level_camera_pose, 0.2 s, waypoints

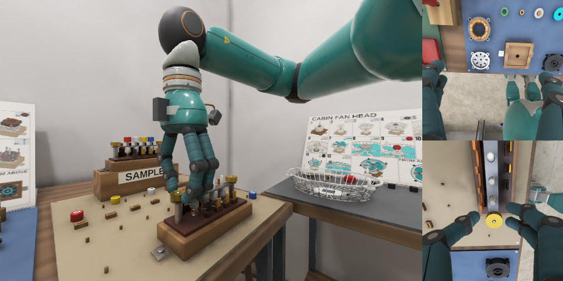R -46 80 249, -1 100 0, 73 1 -68, 35, tips 0 -27 146, 12 26 147, -12 26 146. L -433 -110 -68, 0 100 0, 70 0 72, 126, tips 0 75 145, 12 -74 147, -12 -74 147. Base. Head -46 1. Camera 162, 0 2 100, 100 0 0
R489520312499600500573501432035t500500500i500500500m500500500 L392472233500600500570500572126t500500500i500500500m500500500 B500500500 E500500

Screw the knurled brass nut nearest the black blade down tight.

R487520311499600500587501451035 L391473233 E501501
